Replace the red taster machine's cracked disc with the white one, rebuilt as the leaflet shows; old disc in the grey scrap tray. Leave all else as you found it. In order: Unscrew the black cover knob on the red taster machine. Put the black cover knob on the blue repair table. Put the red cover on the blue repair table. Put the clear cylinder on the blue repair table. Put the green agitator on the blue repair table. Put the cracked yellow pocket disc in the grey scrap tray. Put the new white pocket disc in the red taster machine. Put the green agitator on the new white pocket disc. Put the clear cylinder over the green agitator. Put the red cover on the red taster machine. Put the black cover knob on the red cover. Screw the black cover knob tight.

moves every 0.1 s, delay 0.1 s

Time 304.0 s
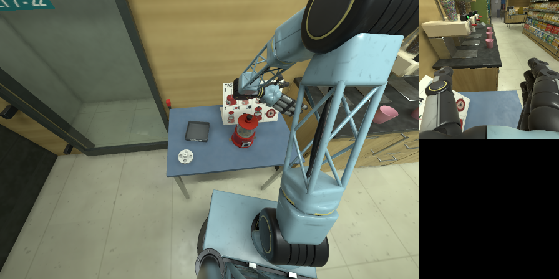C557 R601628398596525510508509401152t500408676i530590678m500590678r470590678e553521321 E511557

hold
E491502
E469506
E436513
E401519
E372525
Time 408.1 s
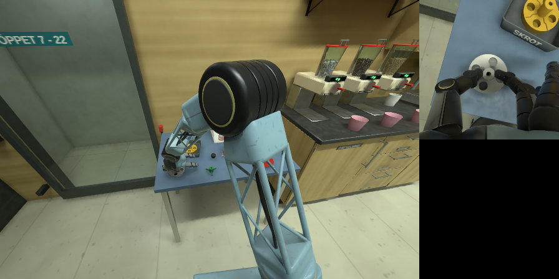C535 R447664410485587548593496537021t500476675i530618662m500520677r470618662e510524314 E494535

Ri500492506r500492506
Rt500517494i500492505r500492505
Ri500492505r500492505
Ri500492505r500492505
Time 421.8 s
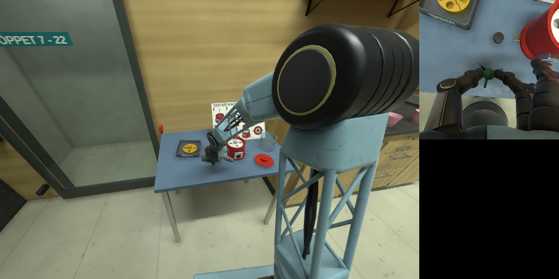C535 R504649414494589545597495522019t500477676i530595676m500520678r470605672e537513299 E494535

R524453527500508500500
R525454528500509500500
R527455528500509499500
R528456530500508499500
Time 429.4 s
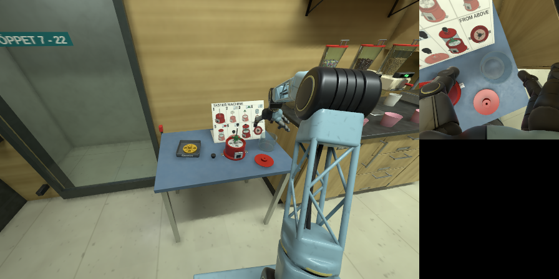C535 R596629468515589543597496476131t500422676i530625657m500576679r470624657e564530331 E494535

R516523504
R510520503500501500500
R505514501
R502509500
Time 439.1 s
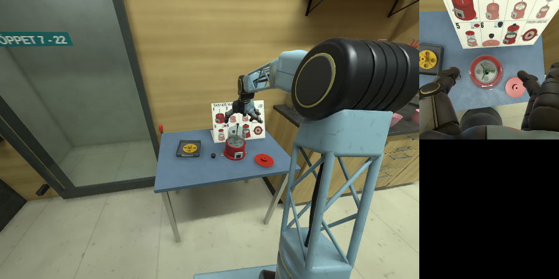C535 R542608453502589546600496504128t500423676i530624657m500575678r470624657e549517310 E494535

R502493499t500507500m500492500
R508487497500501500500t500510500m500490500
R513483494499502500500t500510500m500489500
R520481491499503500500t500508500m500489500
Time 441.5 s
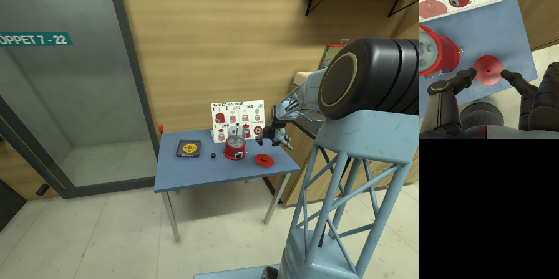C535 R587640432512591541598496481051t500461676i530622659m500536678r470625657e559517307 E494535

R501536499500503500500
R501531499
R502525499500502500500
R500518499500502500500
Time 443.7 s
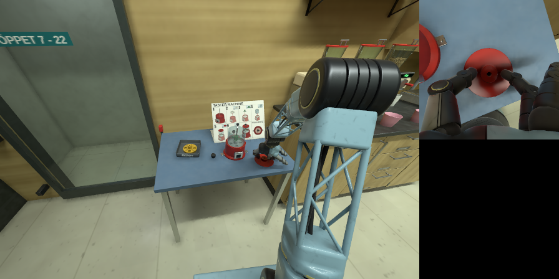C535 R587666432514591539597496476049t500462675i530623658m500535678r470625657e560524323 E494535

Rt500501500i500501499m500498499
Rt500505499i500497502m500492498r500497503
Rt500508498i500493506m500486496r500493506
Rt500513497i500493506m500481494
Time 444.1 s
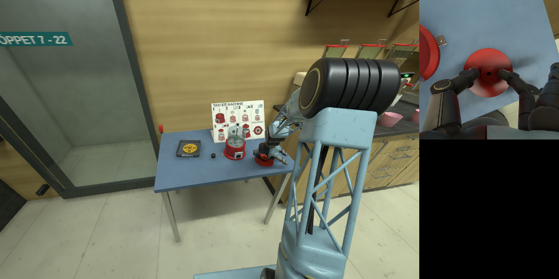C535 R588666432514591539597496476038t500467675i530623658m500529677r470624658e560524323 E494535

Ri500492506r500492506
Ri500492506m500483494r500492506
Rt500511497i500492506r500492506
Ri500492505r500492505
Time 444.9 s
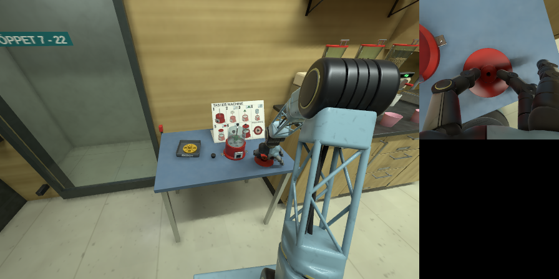C535 R588666432514591539597496476033t500470675i530604672m500526677r470605671e560524323 E494535

R500497499
R500490499
R500477500500499500500t500509498i500496502m500485496r500499500
R499463501500497500500t500508498m500487496e504488478
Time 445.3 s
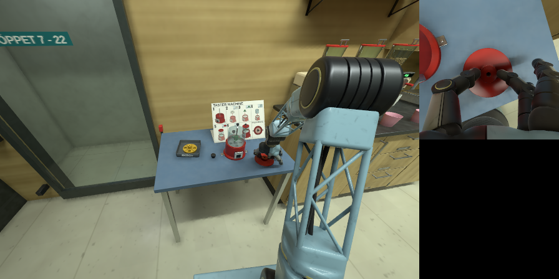C535 R588664432514591539597495476033t500470675i530597675m500526677r470598675e559524322 E494535

R498452501500496500500t500506499m500489498e503486472
R497446502500496500500t500508498m500487496r500498501e500486471
R494444503500496500500t500509498m500485496r500497501e497488472
R492444505500496500500t500511497m500483494
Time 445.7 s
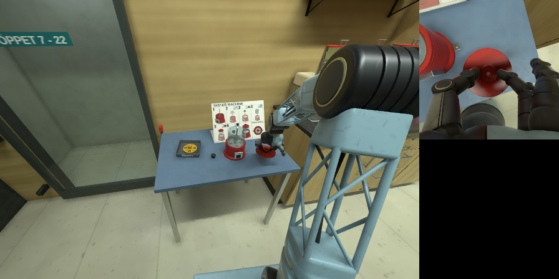C535 R586644432512591540598495481034t500469675i530594677m500526678r470597675e560519312 E494535

R489445506500496500500m500482494
R486446507500496500500t500512497r500499500
R481448509500496500500m500482494
R477451511500495500500
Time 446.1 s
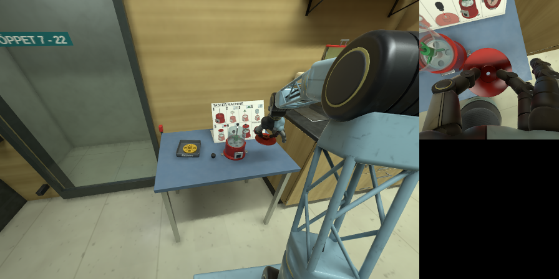C535 R581622435510591541599495487033t500470675i530594677m500526678r470594676e557515302 E494535

R471455514500495500500
R467459516500496500500
R461466519499496501500
R455475521499496501500
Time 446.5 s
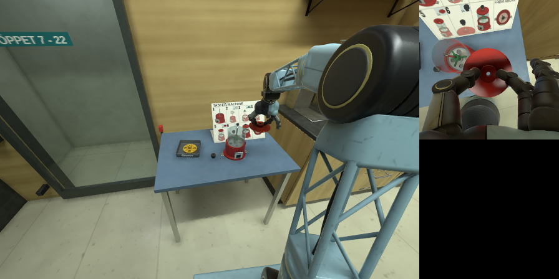C535 R569604440507591541600495493033t500470675i530594677m500526678r470594676e554514300 E494535

R452487522500496500500
R451498522501496500500e495507519
R456510520501496500500
R466523516500496500500
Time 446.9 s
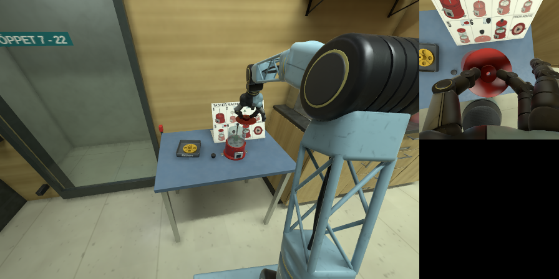C535 R550599449505591541600495499033t500470675i530594677m500526678r470594676e551516306 E494535

R478526510
R490523504501498501500
R499515500
R500507499
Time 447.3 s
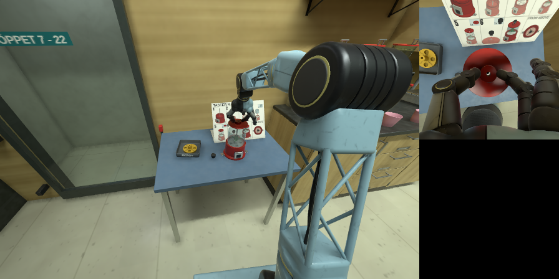C535 R542609453503591541600495502033t500470675i530594677m500526678r470594676e550518313 E494535

R499502500500500500500
R500500500
hold
hold
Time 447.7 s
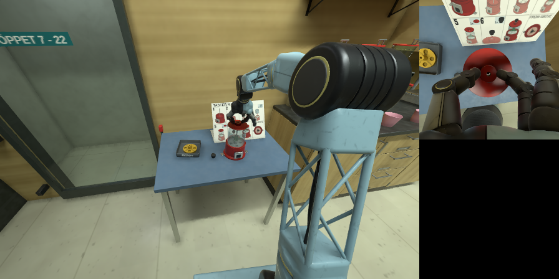C535 R542611453503591541600495502033t500470675i530594677m500526678r470594676e550519313 E494535

hold
R500502500
R500505500
R500508500
R500509499
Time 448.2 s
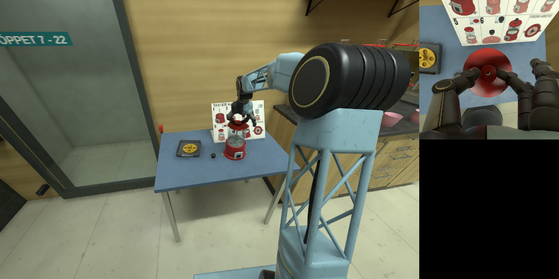C535 R542611453503591541600495502033t500470675i530594677m500526678r470594676e550519314 E494535

R500511499
R500512499
R500508500
hold
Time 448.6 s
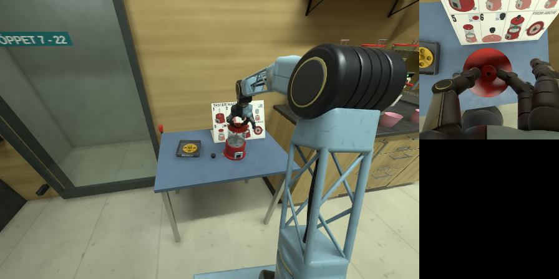C535 R542616453503591541600495503033t500470675i530594677m500526678r470594676e550519315 E494535

hold
R500501500
R501503500
R501504500
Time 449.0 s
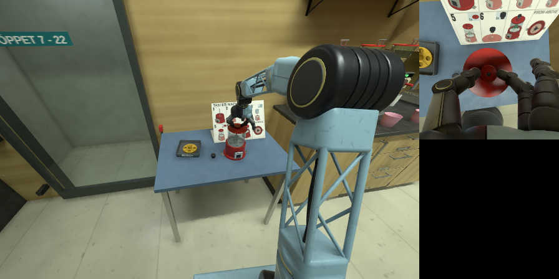C535 R542617453503591541600495503033t500470675i530594677m500526678r470594676e550519315 E494535

R500505500
R500506500
R500507499
R500505499
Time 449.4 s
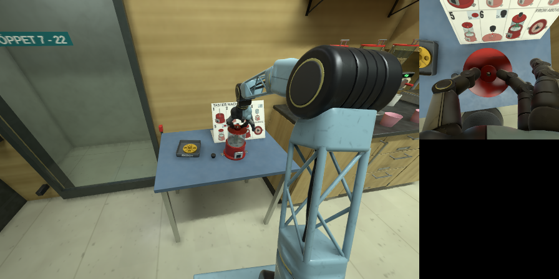C535 R542619453503591541600495502033t500470675i530594677m500526678r470594676e550520315 E494535

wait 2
R500501500t500509498m500486496
Rt500503499m500495499
R500500500t500499500m500501500
hold
R500499501t500499500
R500497500500499500500t500499500m500501500
R500491500t500497500m500502500
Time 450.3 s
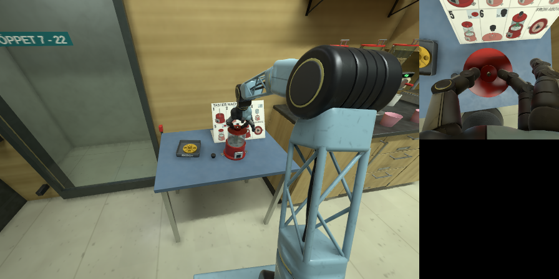C535 R542620453503591541600495502037t500468675i530594677m500528678r470594676e550520316 E494535

R501484500500499500500t500492500i500510495m500508500r500510495
R500478500499496500500t500494500i500517491m500507500r500517491
R500476500498492500500i500523486r500517491
R501478501496487500500i500519487r500519487
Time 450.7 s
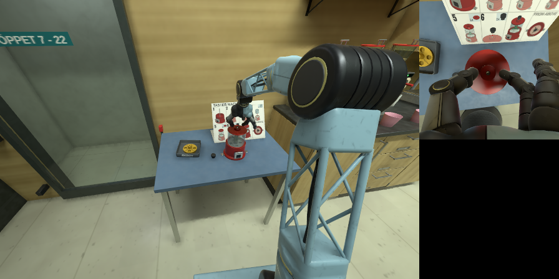C535 R542614453502591541600495505047t500463676i530602673m500534678r470602673e550519314 E494535

R501484501495484500500i500513490r500514490
R500489501495484500500i500509493r500512491
R498491500496486500500
R496492499497488500500i500503497e510504507
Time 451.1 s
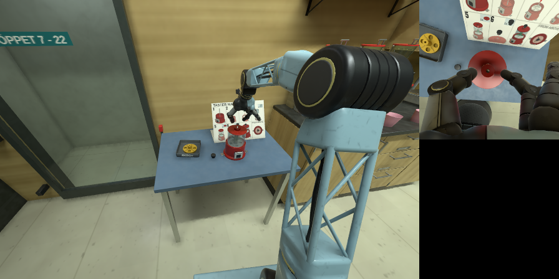C535 R542607453495593536597496526051t500462676i530621660m500536678r470621660e554520316 E494535

R496494499497489500500i500501499r500501499
R495495498497488499500
R492497499497487499500
R490499498496486499500
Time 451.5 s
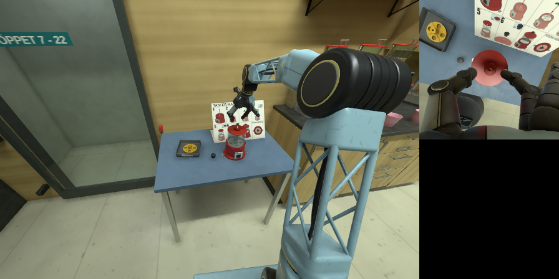C535 R540604452490595530591496542051t500462676i530624657m500536678r470624658e557521318 E494535

R488500497496484498500r500502498
R485500496495482498500
R483502496495481497500
R483503497496481497500
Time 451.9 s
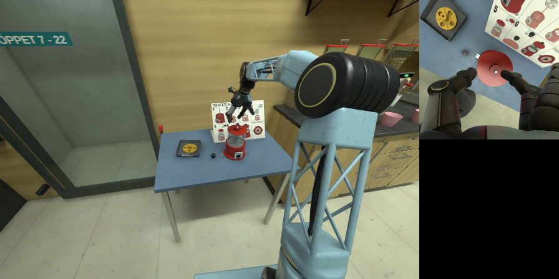C535 R535604451487597522579497561051t500462676i530625657m500536678r470623659e558524322 E494535

R482504496496480497500
R481505495496480497500
R480508495496481496500
R478509494497481496500
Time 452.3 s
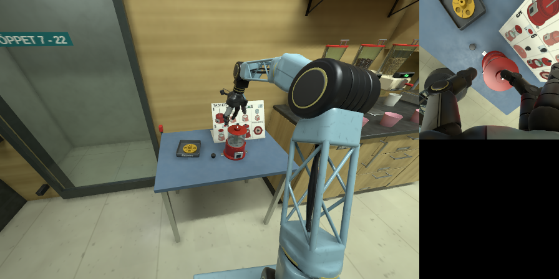C535 R527606449486598513558498581051t500462676i530625657m500536678r470623659e558527327 E494535

R477510494497481495500
R477513494497481495500
R474517493497480495500e495508513
R473524493498480495500
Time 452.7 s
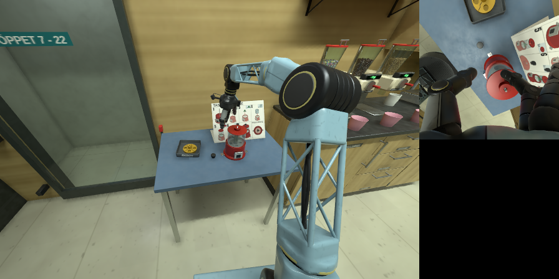C535 R518610447490599505534498594051t500462676i530625657m500536678r470623659e555530332 E494535

R473530492499481495500
R474542493499483496500
R480550494499485496500
R487556496499488497500
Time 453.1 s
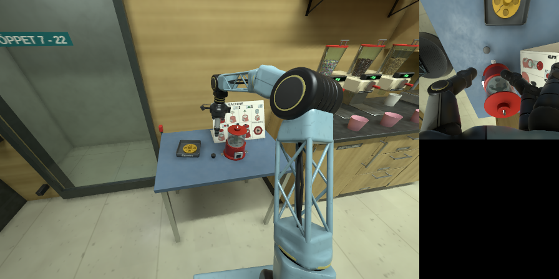C535 R508623444496600501507499600051t500462676i530625657m500536678r470623659e552533338 E494535

R492557497500492498500
R496557498500495499500e501514516
R498554499e503515516
R500542500e502512513
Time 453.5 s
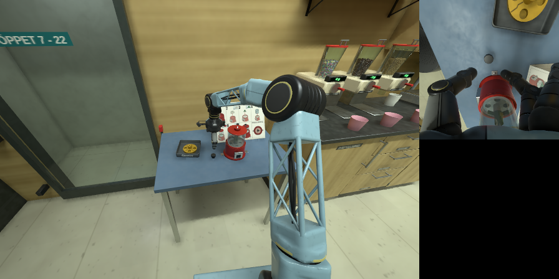C535 R504646442500600500494500600051t500462676i530625657m500536678r470623659e551539345 E494535

R500527499501500500500e501507507
R500512499
R501504500
hold
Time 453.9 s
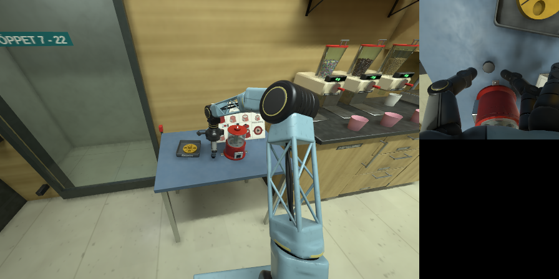C535 R503659442500600500493500600051t500462676i530625657m500536678r470623659e551543349 E494535

hold
R500503500500502500500t500501500m500498500r500502498
R501508500500503500500m500499500
R501515500500503500500t500503500i500498501m500494499r500501499
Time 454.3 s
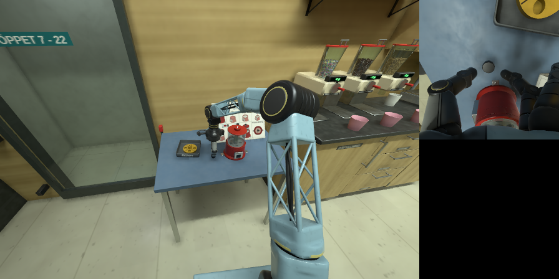C535 R504659442500600500494500600051t500462676i530625657m500536678r470623659e551543349 E494535

R501519500500503500500t500501500i500500499m500499500r500503497
R500517500t500503500i500501500m500498500r500503497
R500512500t500504499i500500501m500494499r500502498
R500505500t500501500i500501500m500499500r500503497
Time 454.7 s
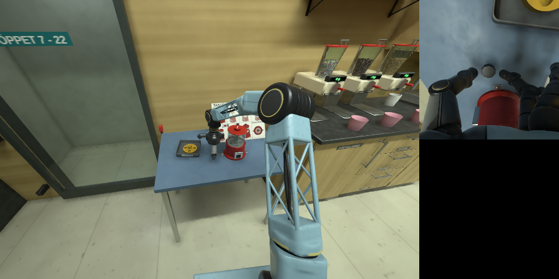C535 R504666442500600500498500600046t500463676i530624657m500533678r470622660e551545351 E494535

Rt500501500m500498500
Rm500503501r500505496
hold
R500500500m500499500r500503497
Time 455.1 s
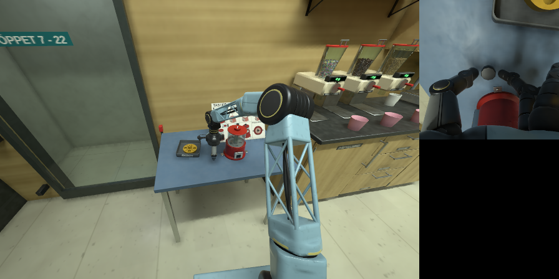C535 R504667442500600500498500600042t500465675i530625657m500530678r470621660e550545351 E494535

Rt500504500m500495500r500501499
R499500500t500507501
Rt500510500m500495500
Rt500504500m500495500
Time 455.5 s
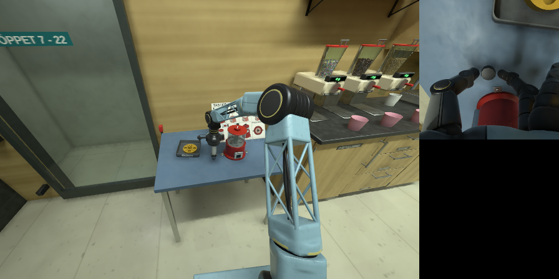C535 R504667442500600500498500600037t500468675i530625657m500528678r470625657e550545351 E494535

Rt500505500m500495500
Rt500502499m500495498
Rt500508497i500496503m500487495r500495504
Rt500514495i500492506m500479492r500493506
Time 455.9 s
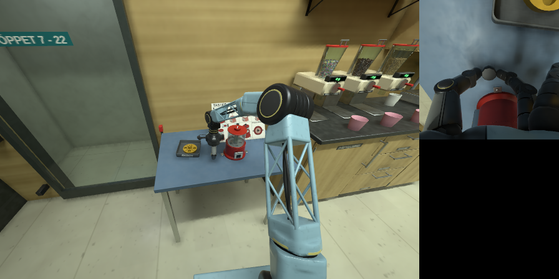C535 R504667442500600500498500600030t500472676i530625657m500525678r470625657e550545351 E494535

Rt500515495i500492507m500478492r500493506
Rt500515495i500492506r500492506
Ri500492506r500492506
Ri500492506r500492506
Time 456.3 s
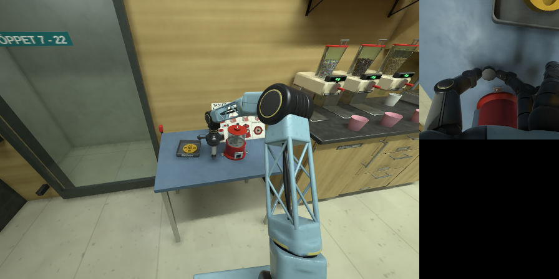C535 R504667442500600500498500600027t500474675i530617664m500524677r470617663e550545351 E494535

Ri500492505m500478492r500492505
Ri500492505r500492505
Rr500492505
Ri500494503r500492504
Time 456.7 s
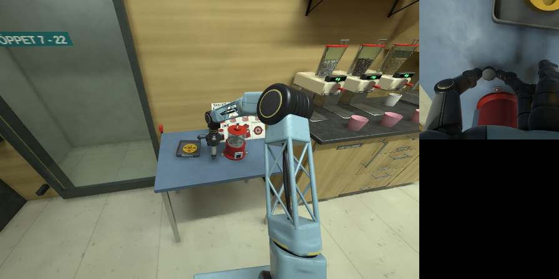C535 R504667442500600500498500600027t500474675i530606671m500524677r470607670e550545351 E494535

R500498500i500494503
R500492500500499500500
R500483500500498500500i500495502r500495502
R501470500500495500500
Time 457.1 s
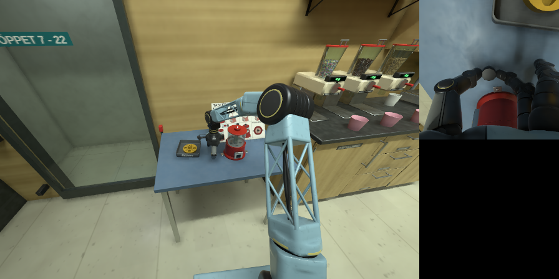C535 R504666442500600500498500600027t500474675i530600674m500524677r470599674e550545351 E494535

R501458500500492500500i500496502r500496502
R503450501500490500500
R505446502500489500500e508488486
R507445502499488500500e509490488
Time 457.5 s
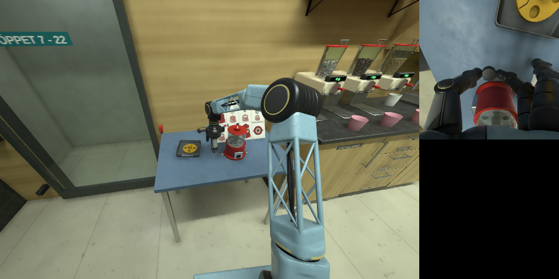C535 R504651443500600501488499599027t500474675i530596676m500524677r470595676e551540346 E494535

R509445502499488500500e507491489
R511446503500488500500e506492490
R513446505500489500500
R518448506499489500500
